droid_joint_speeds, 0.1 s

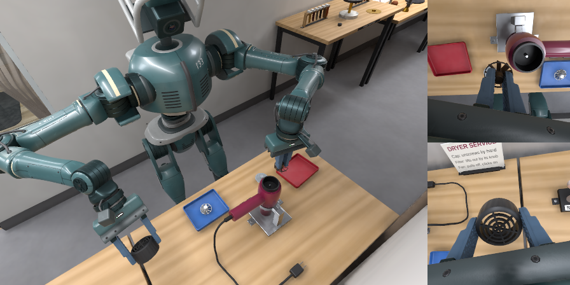R joints 87 85 -83 125 -111 59 -142, 472 -340 239, 64 10 -76, 14 -99 -2, 59. L joints 90 29 -79 92 -90 100 48, 481 106 231, 0 0 -100, -27 -96 0, 13. Torso joints 426. Base. Camera 765 -289 812, -60 35 -72, 56 82 -7

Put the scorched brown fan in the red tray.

[-0.01, 0.02, -0.01, 0.03, -0.02, -0.02, 0.02, 0.56, -0.07, 0.72, 0.05, 0.52, 0.00, 0.02, 0.33, 1.00, 0.008, 0.000, 0.000, 0.00]
